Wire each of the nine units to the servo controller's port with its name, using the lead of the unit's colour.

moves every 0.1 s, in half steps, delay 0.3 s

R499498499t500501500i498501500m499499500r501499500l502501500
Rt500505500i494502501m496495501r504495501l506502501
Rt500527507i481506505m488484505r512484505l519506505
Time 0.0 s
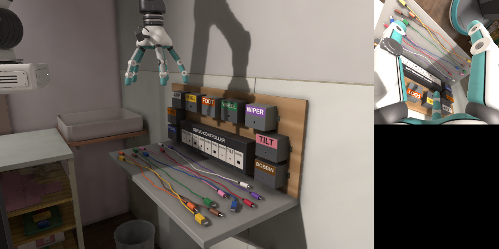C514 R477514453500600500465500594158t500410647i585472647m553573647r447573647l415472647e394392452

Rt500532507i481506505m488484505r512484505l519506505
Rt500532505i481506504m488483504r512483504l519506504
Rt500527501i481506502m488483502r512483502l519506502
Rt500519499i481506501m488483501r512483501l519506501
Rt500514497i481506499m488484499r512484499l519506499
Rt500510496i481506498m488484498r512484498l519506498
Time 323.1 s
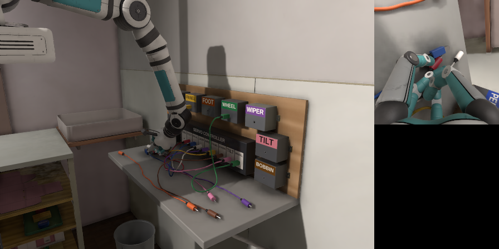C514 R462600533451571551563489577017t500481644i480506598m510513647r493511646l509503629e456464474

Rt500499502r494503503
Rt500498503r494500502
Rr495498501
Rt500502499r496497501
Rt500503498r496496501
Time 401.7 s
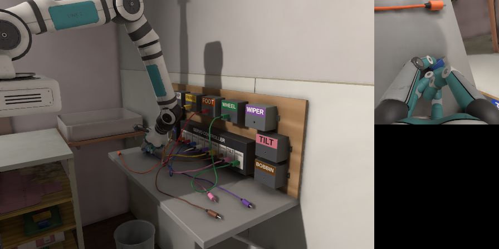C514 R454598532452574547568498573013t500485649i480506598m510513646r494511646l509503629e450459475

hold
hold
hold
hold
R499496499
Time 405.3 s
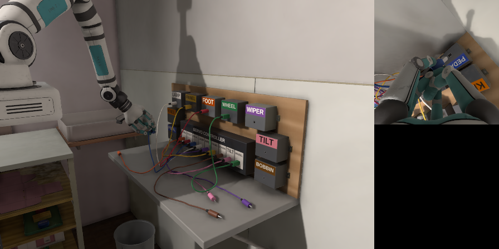C514 R457579549565572523570431518013t500485649i480506598m510513646r494511646l509503629e405441494

R513514518496524469500
R513516515496524469500
R512514510497520476500
R506506503498510486500
hold
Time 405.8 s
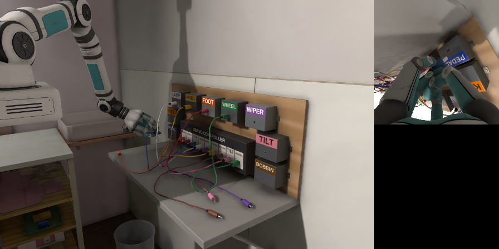C514 R461583555587550500550414508013t500485649i480506598m510513646r494511646l509503629e398465507

hold
R500498497
hold
hold
R502498496 B500501500
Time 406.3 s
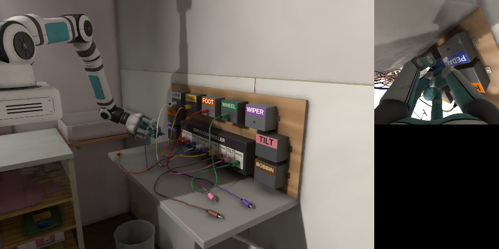C514 R462585556591542493542410506013t500485649i480506598m510513646r494511646l509503629e398471508

R503498492 B500502500
R503498489 B500504500
R505496487 B501506500
R506496486 B501507500
R506498483 B501508500
R507498480 B501509500
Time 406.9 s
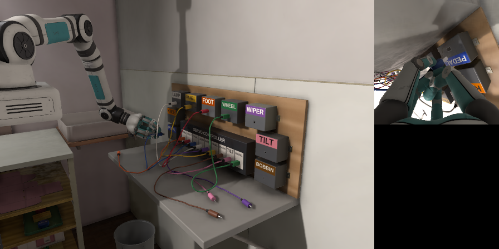C514 R462585556591542493542410506013t500485649i480506598m510513646r494511646l509503629e398470509

R508496479 B501510500
R511498476 B501511500
R512498475 B501513500
R513498472 B502514500
R513498472 B502514500
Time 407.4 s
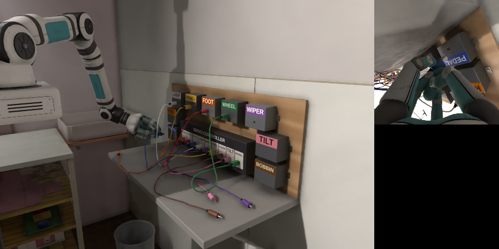C514 R462585556591542493542410506013t500485649i480506598m510513646r494511646l509503629e397468512

R513498469 B502514500
R514496468 B502515500
R514496468 B502516500
R514498468 B501517499
R514498468 B501517499
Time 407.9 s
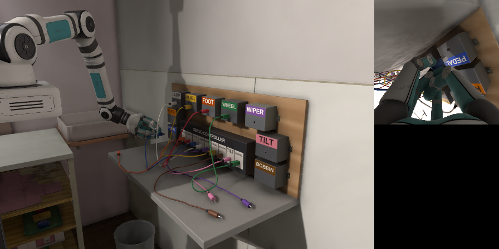C514 R462585556591542493542410506013t500485649i480506598m510513646r494511646l509503629e397466518

R514498468 B502517500
R516498467 B502517500
R516498467 B502516500
R513498467 B502516500
R514498468 B502516500
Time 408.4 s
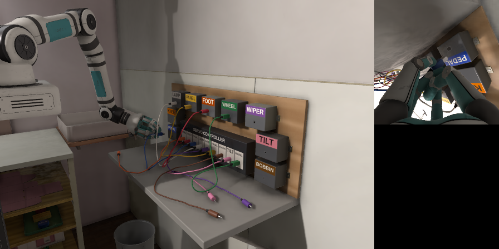C514 R462585556591542493542410506013t500485649i480506598m510513646r494511646l509503629e397463524

R514498468 B502516500
R513498472 B501515500
R513498472 B501514500
R513496472 B501513500
R511498474 B502512500
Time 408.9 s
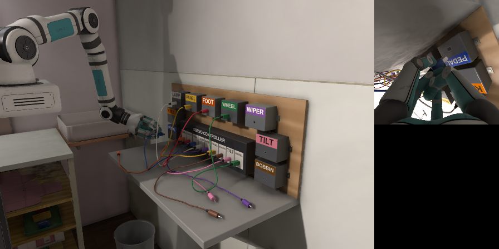C514 R463585555590542493542410506013t500485649i480506598m510513646r494511646l509503629e397461531

R509498478 B502512500
R509498478 B501511500
R507498480 B501509500
R505498482 B501508500
R506498483 B501507500
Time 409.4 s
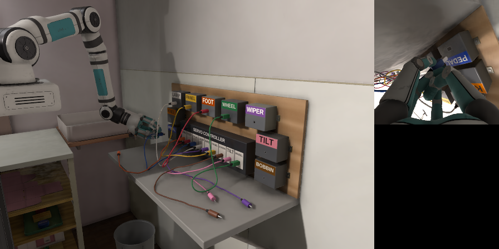C514 R463585556590542493542410506013t500485649i480506598m510513646r494511646l509503629e397460536

R506498489 B500505499
R503498492 B500504500
hold
hold
R500498497
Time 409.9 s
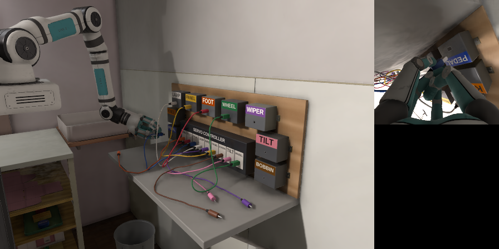C514 R463585555591542493542410506013t500485649i480506598m510513646r494511646l509503629e398459538

hold
hold
hold
R504506507498510489500
R511514515497518476500
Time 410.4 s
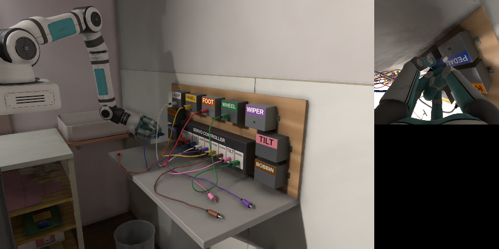C514 R463585555591542493542410506013t500485649i480506598m510513646r494511646l509503629e397459538

R516520515496522471500
R518518511495522474500
R517514504496514484500
R514510501
R507504499
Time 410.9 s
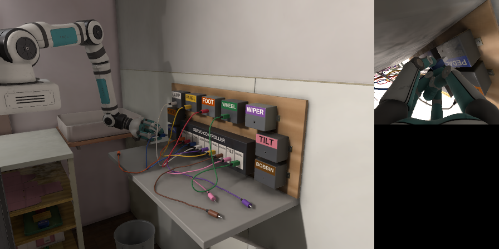C514 R466588558594524478526404504013t500485649i480506598m510513646r494511646l509503629e397476543

R501502499
hold
R500498497
hold
hold
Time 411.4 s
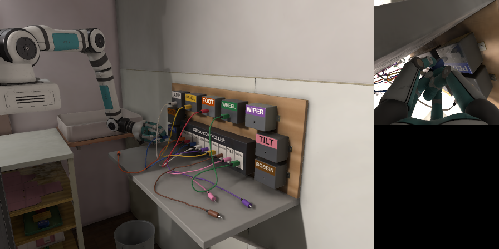C514 R468590559595522476524403505013t500485649i480506598m510513646r494511646l509503629e397480543

R504500504494500497500
R508500509489500494500
R511498506492500494500
R510496499
R507496496
R504496496500498500500
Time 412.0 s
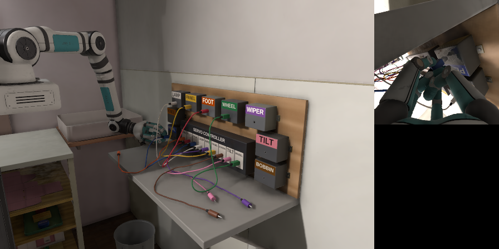C514 R470590560595518475521403510013t500485649i480506598m510513646r494511646l509503629e398483543

R503496497499496501500
R503496500499496501500
R507498505500500500500
R510500508501504499500
R508498506
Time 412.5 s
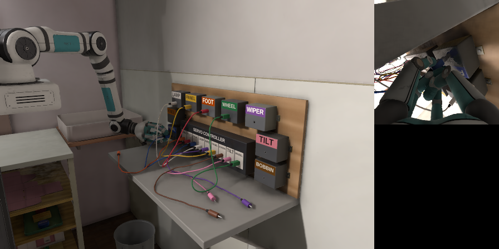C514 R471590560596518477521403511013t500485649i480506598m510513646r494511646l509503629e399482543

hold
hold
R504498502
R507498505
R510496505
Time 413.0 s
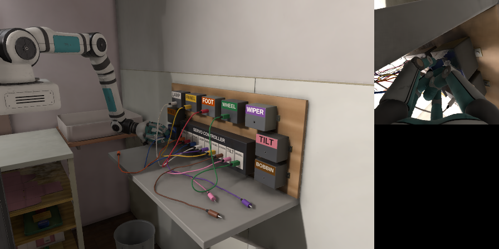C514 R472590561595518475521403510013t500485649i480506598m509513646r494510645l509503629e399484543

R510496505
hold
hold
hold
hold
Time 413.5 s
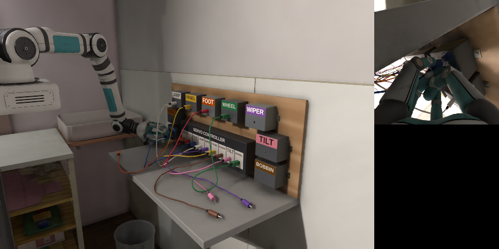C514 R473590562595518474521403511013t500484649i480506598m510513646r493509645l509503629e400484543

R507498505
R508498503
R510498499
R510496499
R510494499
R508492500
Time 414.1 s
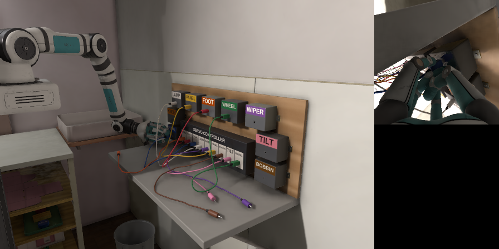C514 R473590562595518474521403511013t500484649i480506598m510513646r492509645l509503629e400485543

R507494505
Rm500501501
R507498502
hold
hold
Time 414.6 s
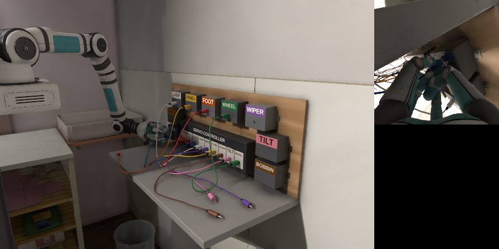C514 R473590562595518474521403511013t500484649i480506598m510513646r493509645l509503629e400484543

R507496502
hold
Rt500495500m502503500r498503500
Rt500493501
Rt500493501r498504500
Rt500493500m504503500r498504500
Rt500493501m505502501r498503500
Rt500494500m506502501r498503500
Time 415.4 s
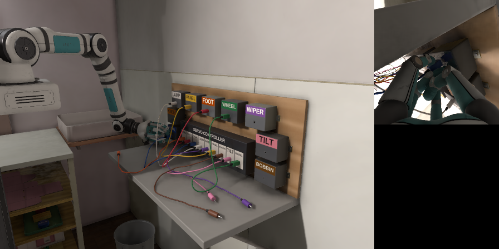C514 R474590562595518475521403510017t500480649i480506598m509513646r491510644l509503629e400484543

Rt500498500m508504503r498503500
Rt500496499m509505504r498503500
Rt500497498m509505504r497504501
Rt500496498l500500501
Rt500493500m507506504
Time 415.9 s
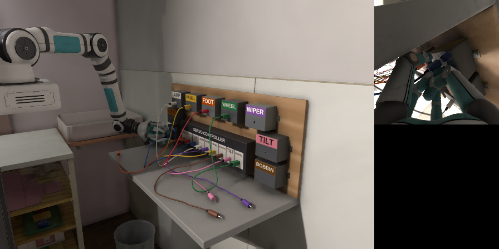C514 R474590562595517475520403510024t500473649i480506598m509512644r488515644l510503629e400484543

Rt500489503r499501500
Rt500490503m505507503
R501504499501500501500t500492503m504508504
R501502499512500508500t500494502
R501500499523502517500t500496502m504508504l499500500
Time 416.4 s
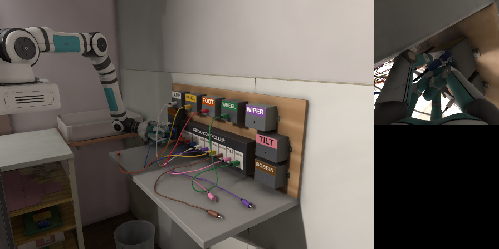C514 R474589562595518475521403510026t500474647i480506598m509511645r486518645l510503630e400484542

R503496497529502520500t500499502m504507503
R504494496532502520500t500502501
R506492495532500520500t500504499m506504502
R504492496530500521500m507502501
R504492496530502521500m508501501
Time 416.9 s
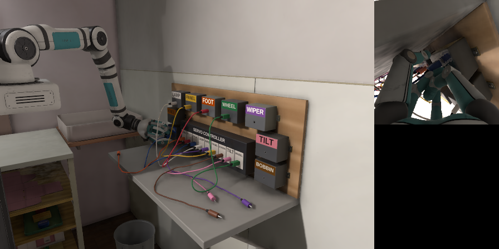C514 R474590562592532480532405494032t500468651i480506598m508514646r486519645l509503630e402473540

R504494496530502521500t500501499m508502502
R506494495530500521500t500501499m507505503
R506494495530500521500m506507503
R506494495530500521500m504508504
R506496495530500521500m502510504
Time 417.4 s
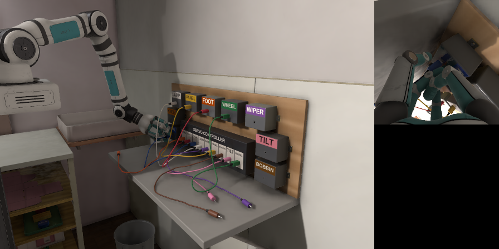C514 R474589562585552491547418469029t500472649i480506598m511511645r486519645l509502629e405460535

R507496493530500521500m501511503
R507496493529500523500m501510503
R506496495529500523500m504508503
R506496495532500523500m508505503
R505496493532500523500m510503503
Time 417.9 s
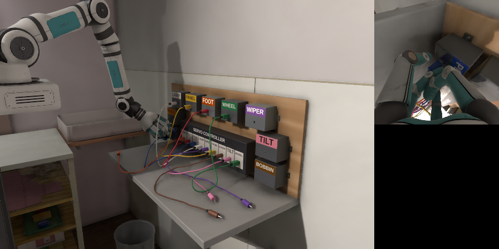C514 R475589561574567508561439449030t500473649i480506598m508516646r486519645l509503630e411450527

R507496493530500521500m510504503
R507498493530500521500m507504502
R506498495529500520500
R506500497518500514500
R504500499m505506503
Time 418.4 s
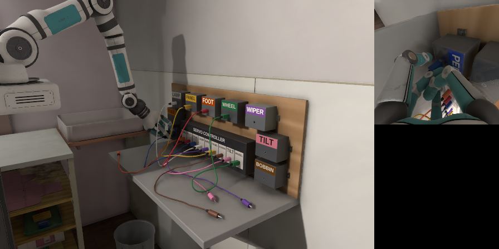C514 R475589560561574528569467436030t500473649i480506598m511516646r486519645l509503630e417445518

hold
Rm504504502
Rm504504502
R504498499
R504498499503502503500
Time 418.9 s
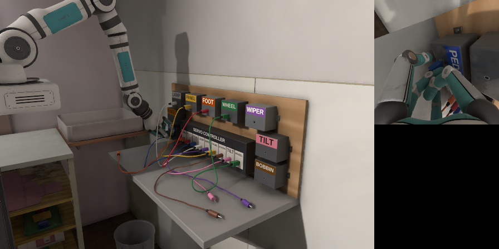C514 R475589560556575536571479433031t500473649i480506598m511516646r486519645l509503630e419445516

R501500499505510509500
R499500496508518515500
R496500496509524516500
R495500494511526517500
R495500494512524516500m503503501
R495498494511522515500t500504499
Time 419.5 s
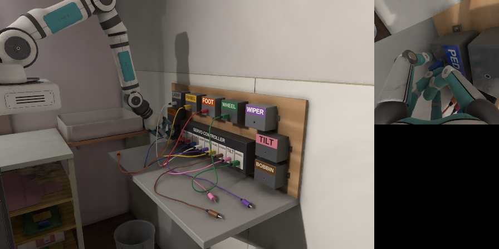C514 R475589560554577534567485428032t500473649i480506598m512517647r486519645l509503630e419444515

R496498496505514509500t500505498r501500501
Rt500506498r501499501
hold
hold
Rt500505500m499496500r502497500
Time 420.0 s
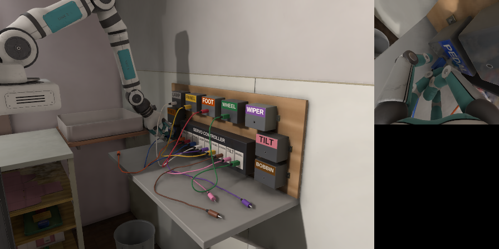C514 R473590559551581531552500415033t500476647i480506598m516521648r486519646l509503630e418443515

Rt500511496m498497500r504495497
Rt500511495r505494497
Rt500512494m497498500r505494496
Rt500511494m497497500r504495497
Rt500510495r504494497
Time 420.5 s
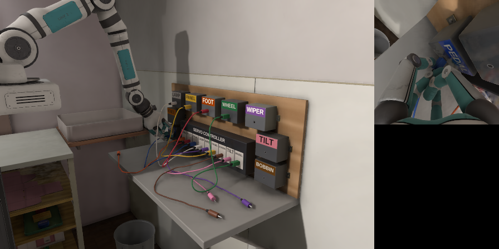C514 R473590559551581531552500415022t500486645i480506598m515519648r489515645l509503630e418443515

Rm498497500
Rm497496499
hold
Rm497496499
Rm497496499
hold
R500498497
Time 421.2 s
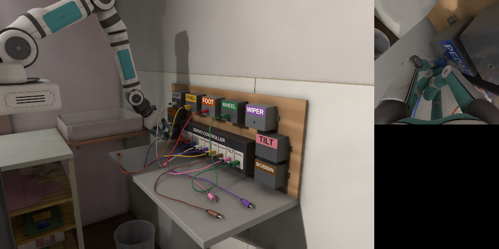C514 R473590559551581530552499415015t500489644i480506598m511515649r491514644l509503630e418443515

R501498499
R501500501501500501500
R506500503
R508498506m498497499
R511498506m499497499
R512498508
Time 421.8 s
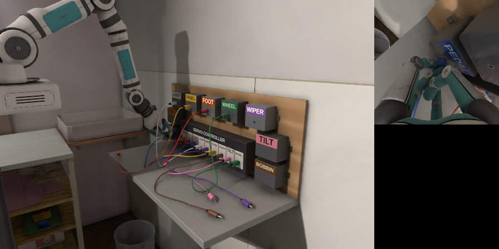C514 R473590559550581531552500415015t500489644i480506598m510515649r490514644l509503630e419444515

R517496509
R518496511
hold
hold
Rt500517492m497493498r505493500
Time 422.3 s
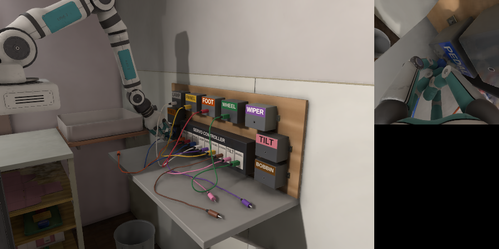C514 R474590560550582530552500415015t500489644i480506598m509515649r489514644l509503630e419444515

Rt500525483m491485490r508490496
hold
hold
Rr507489494
hold
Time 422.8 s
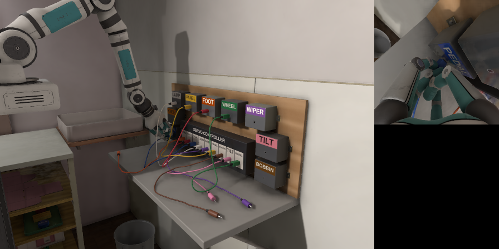C514 R474590560549582530552500415014t500491645i480506598m508515649r489515646l509503630e419444515

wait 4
R521496511
R523496514
R526494517
R529494520
R529496517
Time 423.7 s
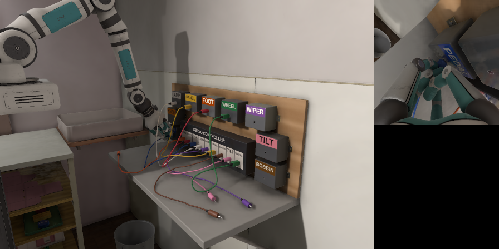C514 R474590560549582530552500415014t500491644i480506598m507515648r489516646l509503630e419444515

hold
hold
R518496508
R508496500
R502498496
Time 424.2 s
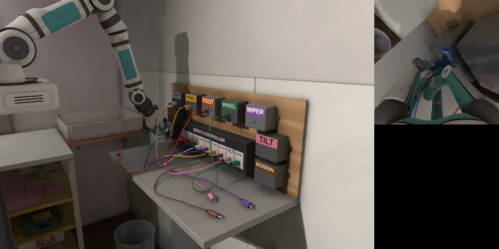C514 R475590561549582530552500415014t500493643i480506598m506517648r490517646l509503630e419444516

R496498493
R495498491
R495498491r505489495
Rm492484490r505489496
Rm491484490r505490496
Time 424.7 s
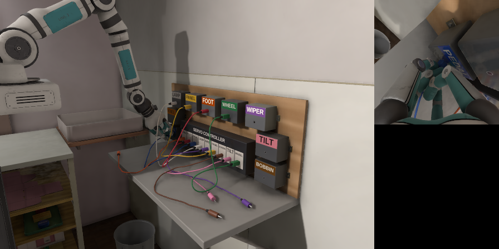C514 R474590561550581531552500415014t500492644i480506598m508516649r492517646l509503630e418444516

hold
Rr505490496
hold
Rt500499497m503495497r499491499
Rt500485503m506494497r498486498
Rm507493497r495484498
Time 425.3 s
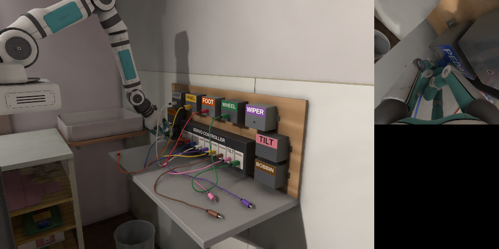C514 R474590561550581531552500415014t500492644i480506598m508517649r492518647l509503630e418444516

Rt500485502m505492496r496483496
Rt500492499m500493496r496484494
Rt500501498m495495497r497486493
hold
hold
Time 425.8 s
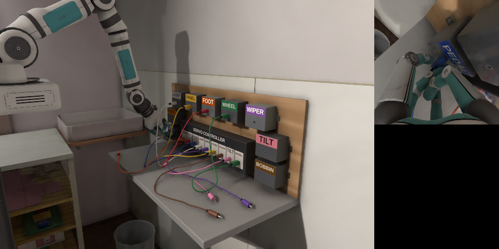C514 R474590559551581531552500414022t500474646i480506598m515510645r491510648l509503630e418443515

hold
Rt500502501m494505502r503503499
Rm490507502r505505498
Rm488507501r506505497
R496498498500500500500m492503500r505501497
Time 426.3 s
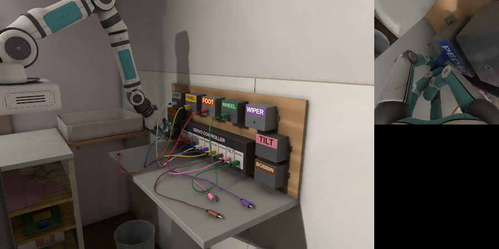C514 R474590560551581531552500414019t500478645i480506598m513510645r490510647l509503630e419443515

Rm501498499r502496498
R500498497m504496499r500495500
R500494494m504496498
R501482486r499494500
R498470480500496500500t500500501m503497499r499492500
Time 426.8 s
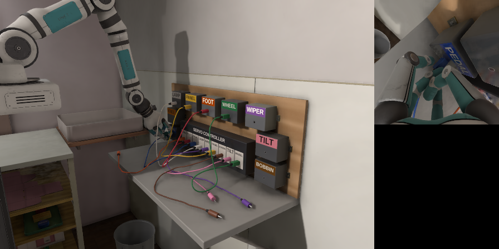C514 R473590560550581531552500415021t500480646i480506598m507516648r492515646l509503630e418443516

R490462474501488499500m501499500r500496500
R480460472501480499500r501500500
R469466472501470499500r501503499
R462476473502464496500r500503500
R457484474503462497500
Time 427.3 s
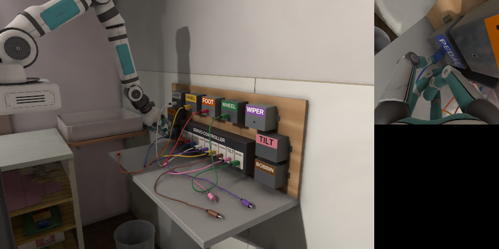C514 R471583555548580535559500419017t500480647i480506598m510513646r492508647l509503630e417436510

R461488478501468499500
R478492488500482500500
hold
hold
hold
